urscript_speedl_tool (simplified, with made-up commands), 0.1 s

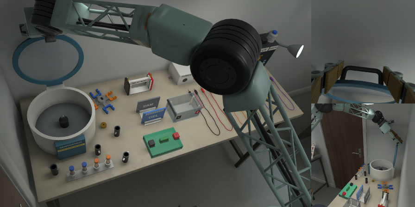R -307 715 832, -31 71 63, 91 4 40, 99. Base. Camera 1997, 13 79 60, 99 -16 0

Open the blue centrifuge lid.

speedl(in_tool([0.000, 0.000, 0.000, 0.02, 0.00, -0.01]), a=5)
rq_move(63)
set_base([0.000, 0.000, 0.00])
